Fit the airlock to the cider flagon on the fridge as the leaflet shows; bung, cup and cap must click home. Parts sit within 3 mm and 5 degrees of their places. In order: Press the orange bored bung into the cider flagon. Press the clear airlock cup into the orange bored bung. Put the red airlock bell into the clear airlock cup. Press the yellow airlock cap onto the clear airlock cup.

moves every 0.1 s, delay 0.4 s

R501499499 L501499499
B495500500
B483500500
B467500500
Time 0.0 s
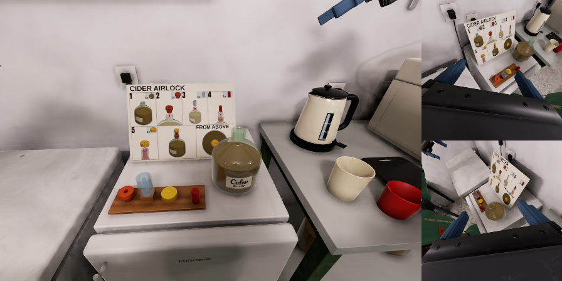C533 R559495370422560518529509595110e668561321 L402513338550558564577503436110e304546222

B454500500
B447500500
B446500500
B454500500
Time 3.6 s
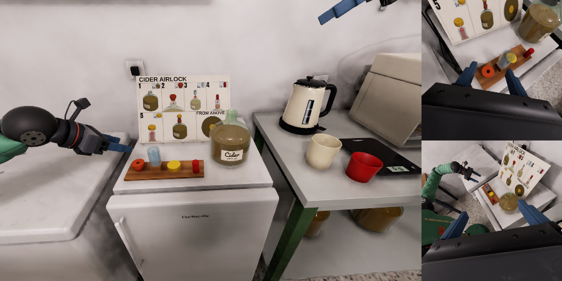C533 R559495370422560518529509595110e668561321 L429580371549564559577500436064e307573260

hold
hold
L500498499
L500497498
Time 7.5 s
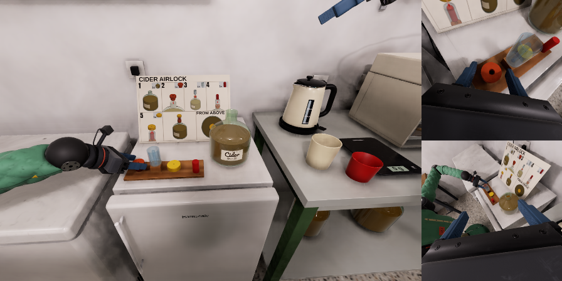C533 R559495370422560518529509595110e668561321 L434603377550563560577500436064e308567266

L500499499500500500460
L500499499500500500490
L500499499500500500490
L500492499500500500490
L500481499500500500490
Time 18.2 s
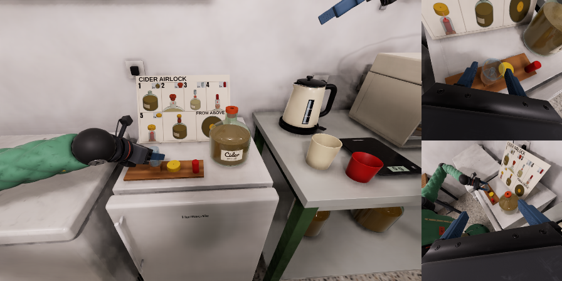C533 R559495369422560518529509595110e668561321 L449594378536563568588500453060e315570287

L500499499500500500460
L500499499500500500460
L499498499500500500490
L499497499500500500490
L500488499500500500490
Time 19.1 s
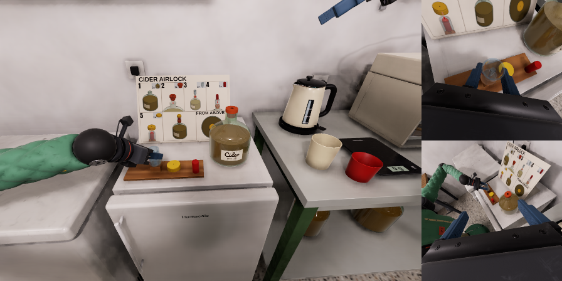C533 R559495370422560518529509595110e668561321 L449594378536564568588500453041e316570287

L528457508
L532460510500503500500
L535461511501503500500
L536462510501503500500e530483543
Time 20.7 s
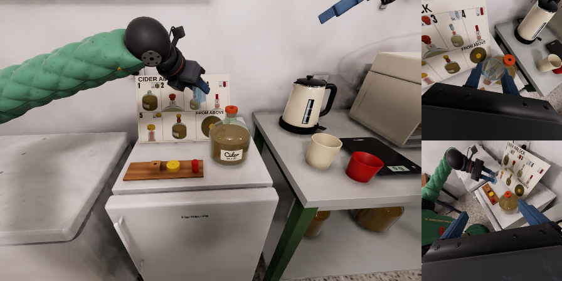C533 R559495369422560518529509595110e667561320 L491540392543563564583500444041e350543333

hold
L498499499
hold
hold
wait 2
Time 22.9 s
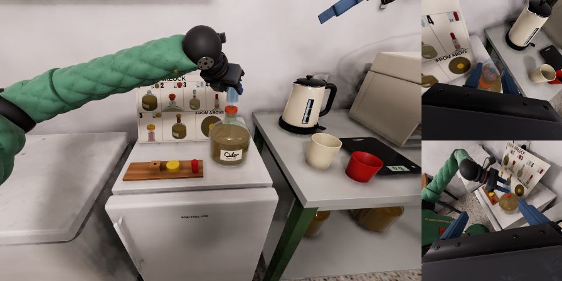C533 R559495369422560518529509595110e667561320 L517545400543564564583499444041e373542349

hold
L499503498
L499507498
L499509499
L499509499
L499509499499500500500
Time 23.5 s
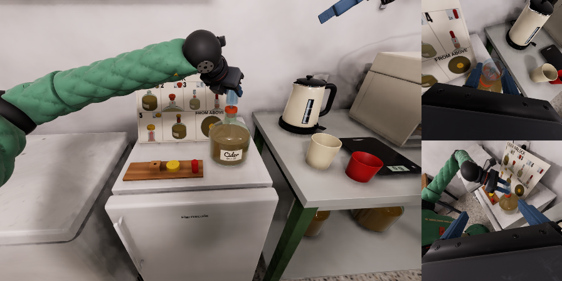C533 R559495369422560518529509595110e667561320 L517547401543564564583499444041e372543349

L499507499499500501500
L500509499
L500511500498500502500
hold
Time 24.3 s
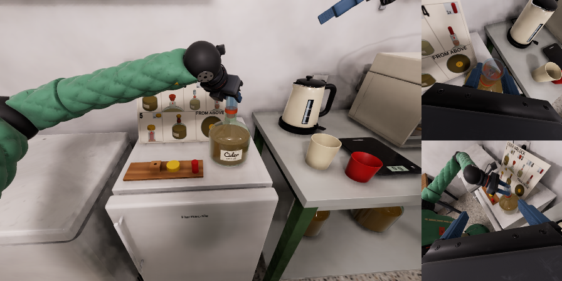C533 R559495369422560518529509595110e667561321 L517552401543563564583499444041e372547350

L499496498500500500500e502500501
Le502500501
hold
hold
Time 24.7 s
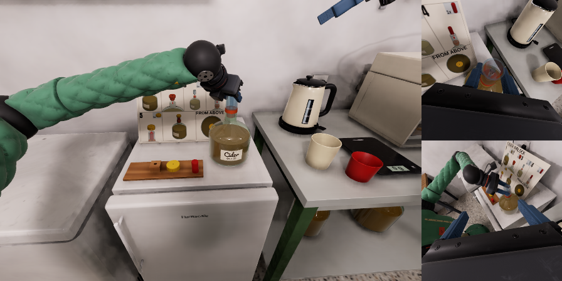C533 R559495370422560517529510595110e667561321 L517551401544564564583499444041e372546349

hold
L499498498
hold
hold
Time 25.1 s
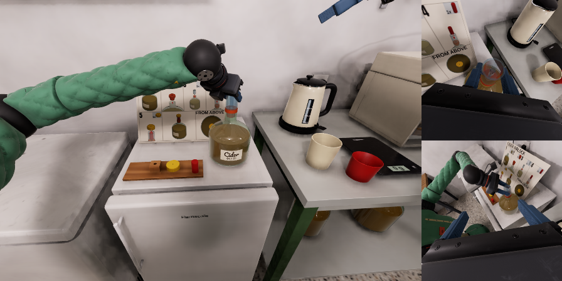C533 R559495369422560518529509595110e667561320 L517551400543564564583499444041e372545349

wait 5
L499498499500500500515
hold
hold
hold
hold
L495493493
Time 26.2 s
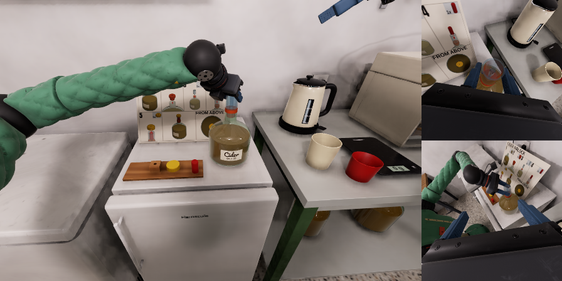C533 R559495369422560518529509595110e667561320 L517551401543564564583499444054e372545349

L490484484
L480484474
L471495467
L465510465
L463524467e462518476
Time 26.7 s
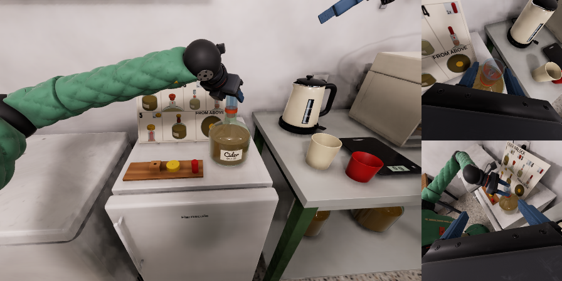C533 R559495369422560517529510595110e667561320 L516550400543564564583499444056e371545349

L465534470500500500500e465521475
L467538472e465527474
L467540473500499500500e466529473
Re497504504 L468541474e467529470
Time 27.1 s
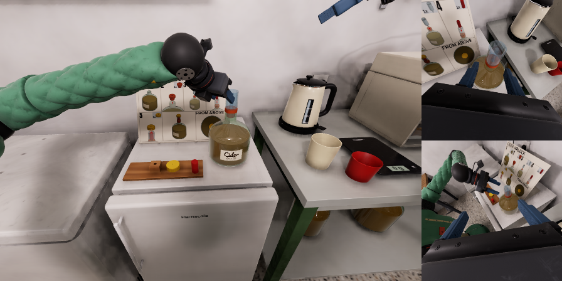C533 R559495369422560518529509595110e667561321 L506548387543563564583499444056e361545342

L471542478e469528470
L474542483500500500500e474527471
L483536490
L492529497
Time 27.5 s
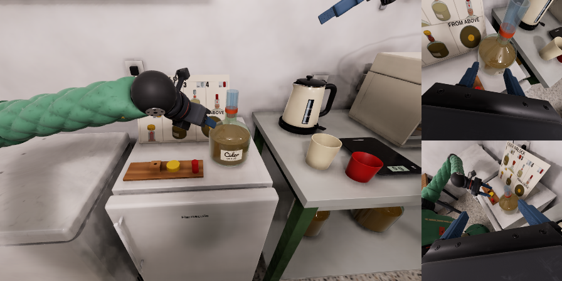C533 R559495369422560518529509595110e667561321 L492564376543563565583499445056e346554330

L499518501
hold
hold
hold
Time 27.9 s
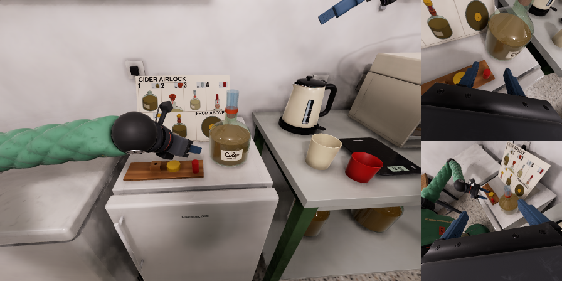C533 R559495369422560518529509595110e668561321 L482582369543563565584500445056e335565319

hold
hold
L502509504501500500487
L505519508e507512505
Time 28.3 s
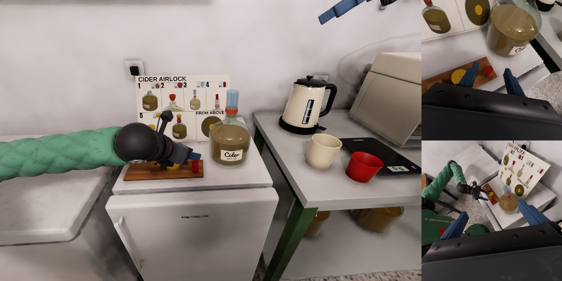C533 R559495369422560517529510595110e667561321 L482587369543563565584500445056e335568318

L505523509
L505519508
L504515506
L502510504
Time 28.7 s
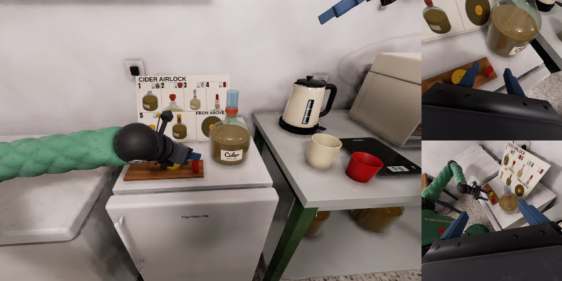C533 R559495369422560518529509595110e667561321 L482588370543563565584500445056e335569318

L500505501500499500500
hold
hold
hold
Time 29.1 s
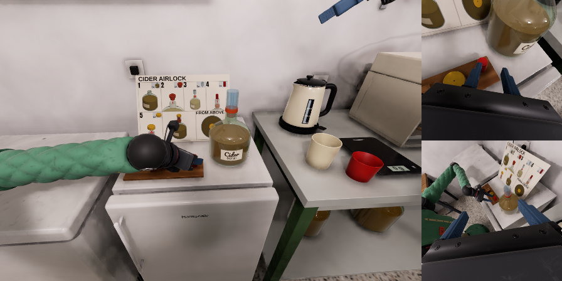C533 R559495369422560517529509595110e667561321 L485596374543563565584500445043e337574320

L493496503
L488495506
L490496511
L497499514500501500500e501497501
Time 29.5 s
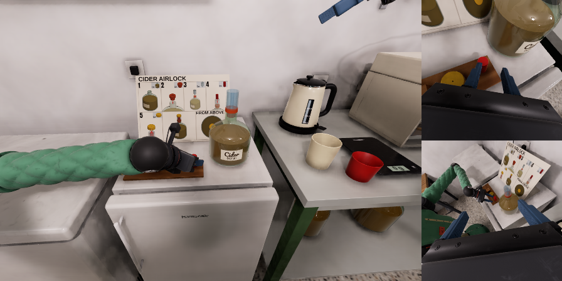C533 R559495369422560518529509595110e667561321 L485598374542563565584500446043e338575320

L503501514
L505501509
L503500504
hold
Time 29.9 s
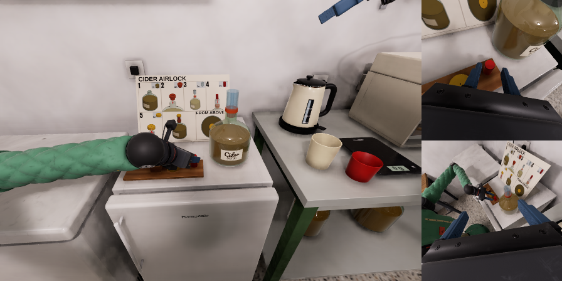C533 R559495369422560518529509595110e667561321 L482597378542563565584500446043e336575318

hold
L499499498
hold
hold
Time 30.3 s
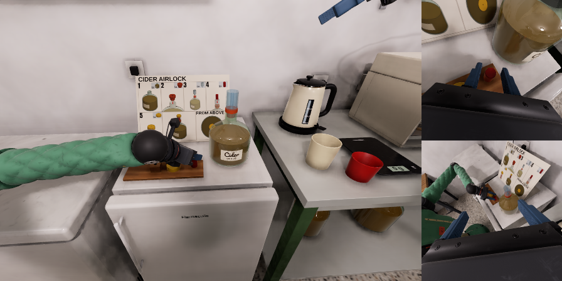C533 R559495369422560517529510595110e667561320 L483598382543563565584500445043e337574320

L499499499500500500477
L499500499
hold
L499497499
L500488499500500500493
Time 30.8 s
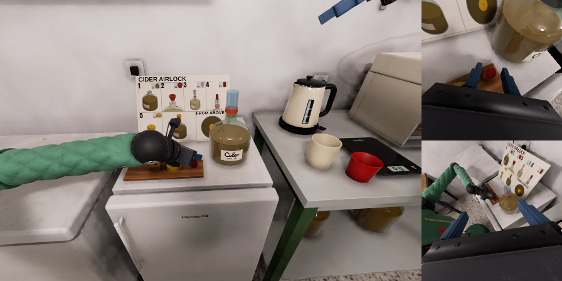C533 R559495369422560518529509595110e667561321 L483598382543563565584500445043e337574320

L501477499
L505465501e507481511
L508456502500500500504e511475515
L512452503e515473518
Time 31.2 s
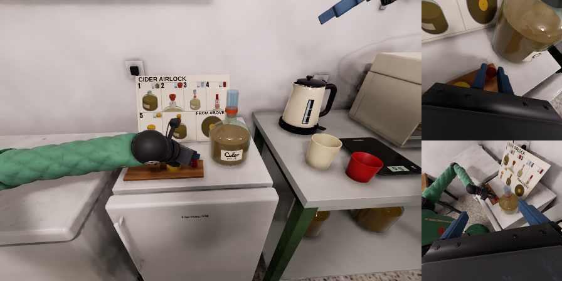C533 R559495369422560518529509595110e667561321 L483598382543563565584500445024e337574320

L513450503e517472518
L514449504e517473518
Re498504503 L515448504e519473518
L516450504e521474518
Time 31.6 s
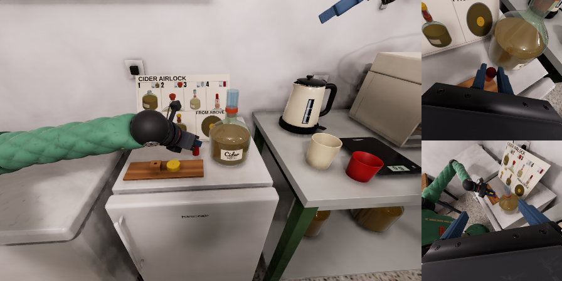C533 R559495369422560518529509595110e667561321 L486582383543563565584500445024e340566324

L516448505501501500500e522474517
L517449505e522473516
L516451505e521473514
L515453504
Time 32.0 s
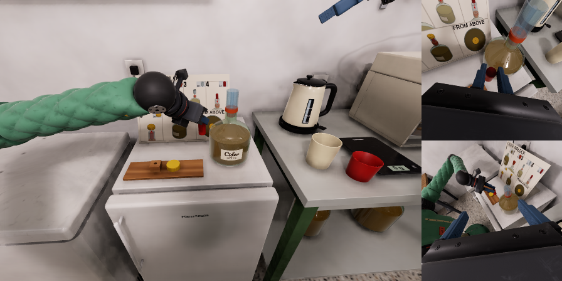C533 R559494369422560518529509595110e667560321 L492561385543563565584500445024e346553331

L513459503
L510467503
L507476502
L503486500
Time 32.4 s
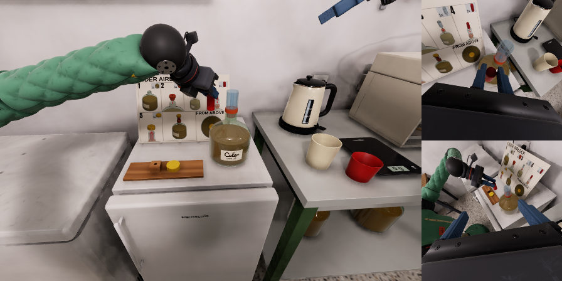C533 R559495369422560518529509595110e667561320 L500541388543563565583501444024e355541337

hold
hold
hold
L507500506
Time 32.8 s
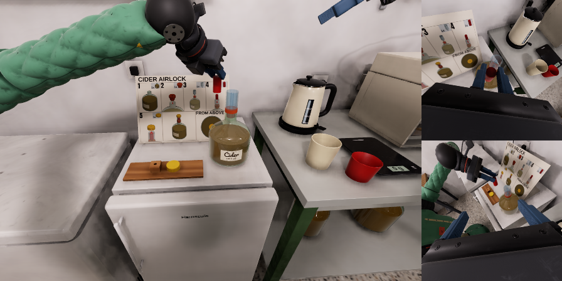C533 R559495369422560518529509595110e667561320 L504529389543563565583501444024e361533340

L516500514
L521500518
L522500518e524500514
L517500515
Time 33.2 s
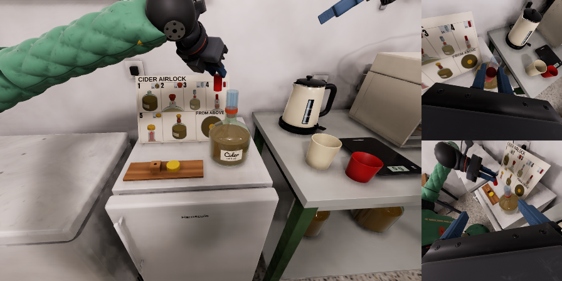C533 R559495369422560518529509595110e667561320 L504529389543563565583501444024e362533341

L512500510
L507502505500500499500
L504504503
L501507501
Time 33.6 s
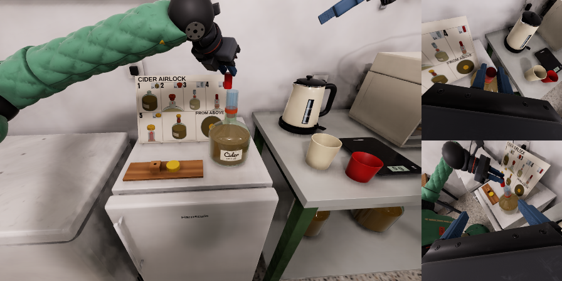C533 R559495369422560517529510595110e667561320 L513529397543563565583501444024e369532346

L499510499
L499513498
L499515499
L499516499
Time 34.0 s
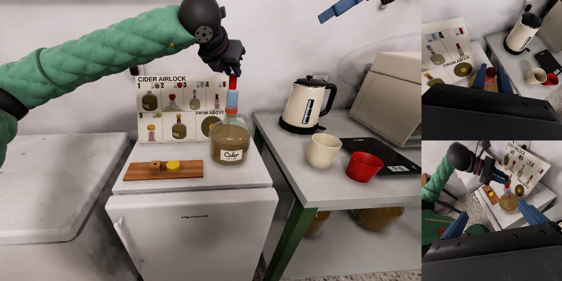C533 R559495369422560518529509595110e667561320 L516531400543563565583500444024e373533348

L498514499
L499510498
L499506498
hold
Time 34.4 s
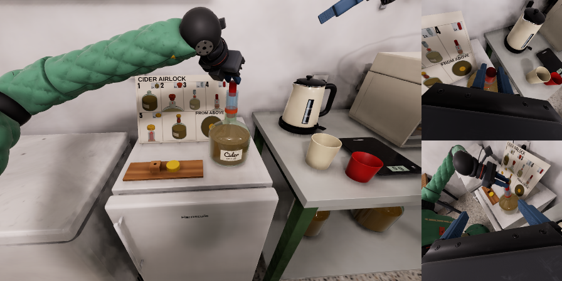C533 R559495369422560518529509595110e667561320 L517538400543563565583500444024e373536348

L499500499
hold
hold
L499498498500500500540
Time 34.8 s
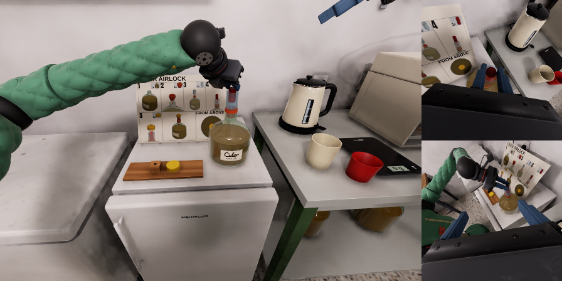C533 R559495369422560518529509595110e667561320 L516542400543563565583500444024e372540348

L499498498500500500540
L499498499500500500540
L499499499500500500529
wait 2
L498497497e500499500
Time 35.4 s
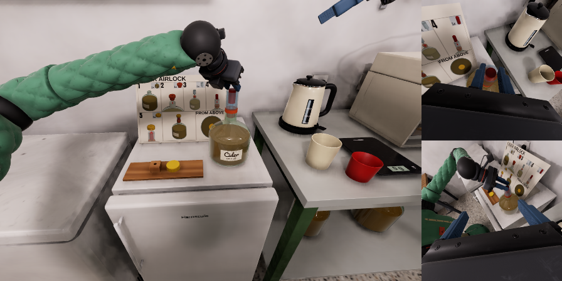C533 R559495369422560518529509595110e667561320 L516542400543563565583500444039e372540349

L491494491
L483492484
L471501480500502500500
L462514480500504500500
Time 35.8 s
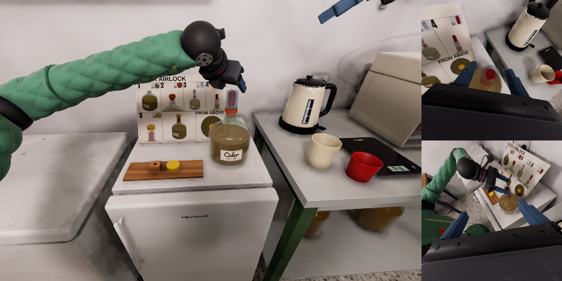C533 R559495369422560518529509595110e667561320 L516542400543563564583500444068e372540349

L458525482499506501500
L458529482498508501500e456525469
L458531482498509501500e454524464
L458531483499509501500
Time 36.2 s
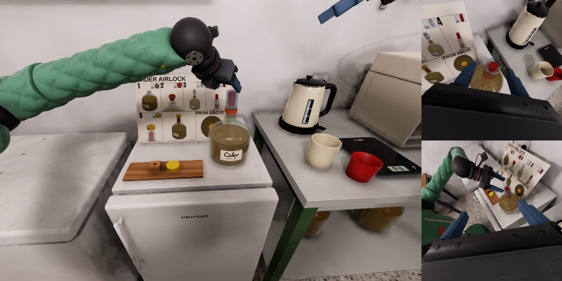C533 R559495369422560518529509595110e667561320 L510541395544563564582500443068e365540344

L459532483499510501500
L460532484499510501500
L460534484498510501500
L460536485498510502500e466516455
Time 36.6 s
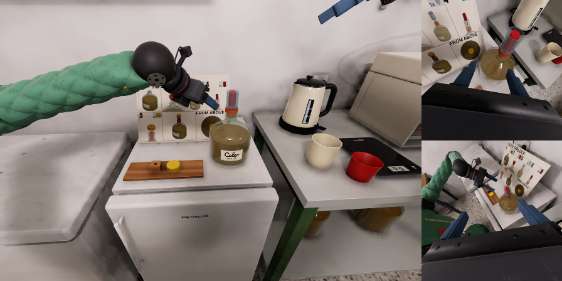C533 R559495369422560518529510595110e667561320 L493553387550564558576500435068e346549330

L462538485499510502500
L465540487499509501500
L473540490499507501500
L480540494499506501500
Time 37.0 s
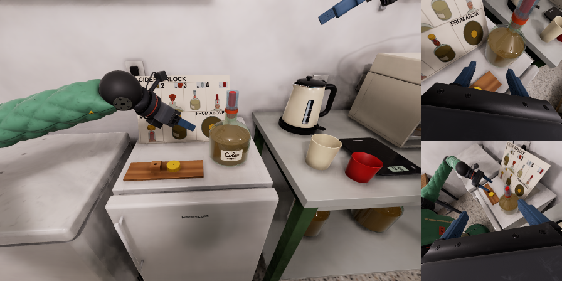C533 R559495369422560518529509595110e668561320 L476568381556566550566500425068e329559312

L491533498
L498525501
L502513500
L501503499500500500500
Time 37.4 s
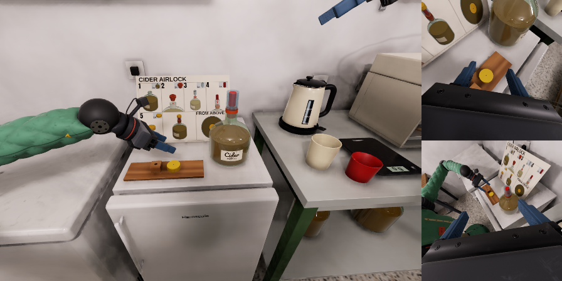C533 R559495369422560518529509595110e668561320 L462585376561568541556500417068e319565294

hold
hold
hold
hold
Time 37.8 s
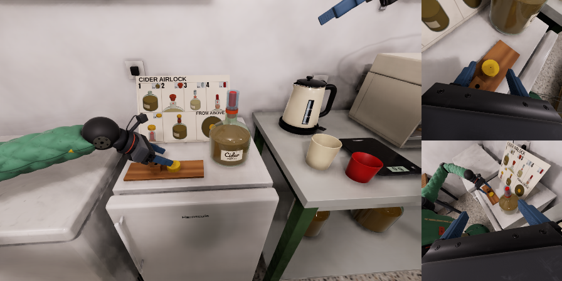C533 R559495370422560518529509595110e668561320 L460596376562568539553500415068e318570291

L500498500
L501498500
hold
hold
hold
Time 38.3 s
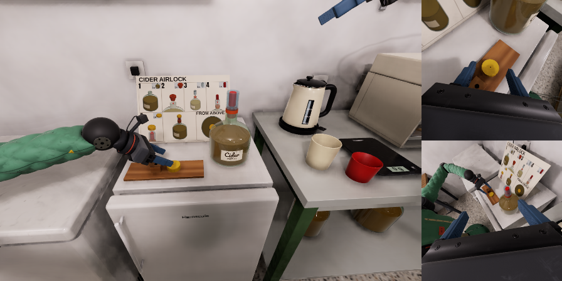C533 R559495369422560518529509595110e668561320 L460596376562568539553500415068e317570291

L504508501e505503508
L508518504e506507511
L509522505
L508519504
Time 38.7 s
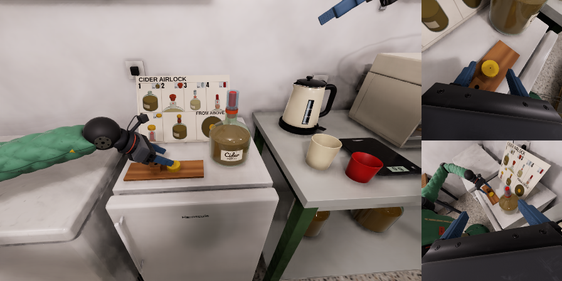C533 R559495369422560518529509595110e668561320 L460596376562568539553500415068e318570292

L507514502
L505509501
L502505501
L500501500
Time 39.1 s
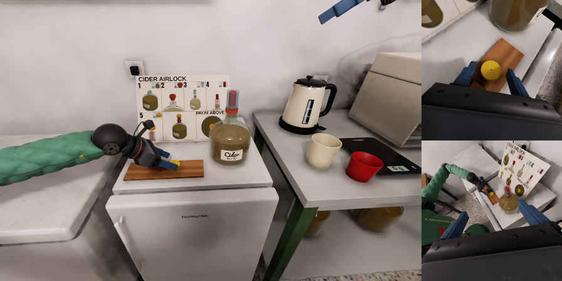C533 R559495370422560517529509595110e668561321 L463603378562568539553500415068e319572294

hold
hold
hold
L500499499500500500460
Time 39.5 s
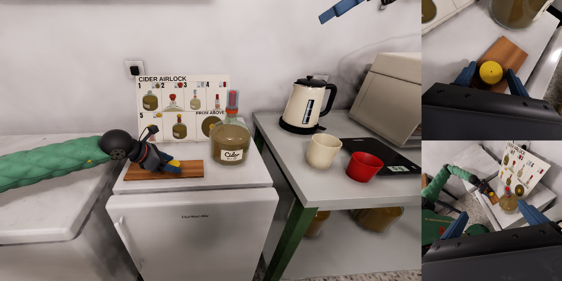C533 R559495369422560518529509595110e668561320 L465607379562568539553500415068e321575297

L500499499500500500460
L499499499500500500460
L499498499500500500490
L500496499500500500490
L501487500500500500490
L503475501500499500500
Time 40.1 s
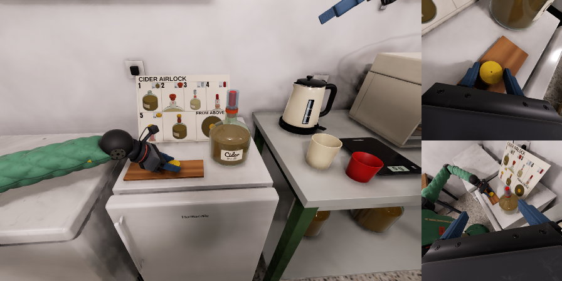C533 R559495369422560518529509595110e668561320 L465607379562568539553500415049e321575297

L510463503500497500500
L516455506500494500500e514485526
L521451508501492500500e519483532
L524449509501491500500e523481536
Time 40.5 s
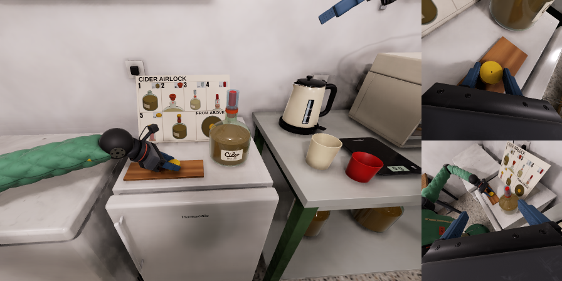C533 R559495369422560518529509595110e668561320 L465605379562569539553500415049e321574297

L526449510500490500500e526481539
L527450511500489500500e530476540
L528451511500489500500
L528449511501489500500
